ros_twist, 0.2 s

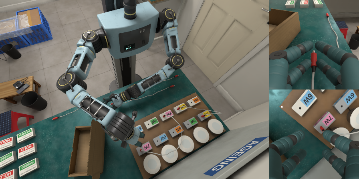R 594 -246 200, 11 13 -98, 70 69 17, 28, tips 19 -22 131, 19 22 131, -19 22 131, -19 -22 131. L 341 -327 70, -7 -93 -36, -100 7 0, 2, tips 19 9 131, 19 -9 131, -19 -12 132, -19 11 132. Base. Camera 659 -280 816, -41 22 -88, 44 90 2

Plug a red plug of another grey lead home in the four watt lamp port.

right_twist: {linear: {x: 0.000, y: 0.000, z: 0.000}, angular: {x: 0.00, y: 0.00, z: 0.00}}
right_gripper: {position: 0.028}
right_thumb: {thumb_x: 0.000, thumb_y: 0.000, thumb_z: 0.000}
right_index: {index_x: 0.000, index_y: 0.000, index_z: 0.000}
right_middle: {middle_x: 0.000, middle_y: 0.000, middle_z: 0.000}
right_ring: {ring_x: 0.000, ring_y: 0.000, ring_z: 0.000}
left_twist: {linear: {x: 0.000, y: 0.000, z: 0.000}, angular: {x: 0.00, y: 0.00, z: 0.00}}
left_gripper: {position: 0.002}
left_thumb: {thumb_x: 0.000, thumb_y: 0.000, thumb_z: 0.000}
left_index: {index_x: 0.000, index_y: 0.000, index_z: 0.000}
left_middle: {middle_x: 0.000, middle_y: 0.006, middle_z: 0.000}
left_ring: {ring_x: 0.000, ring_y: 0.000, ring_z: 0.000}
cmd_vel: {linear: {x: -0.002, y: -0.001}, angular: {z: 0.00}}
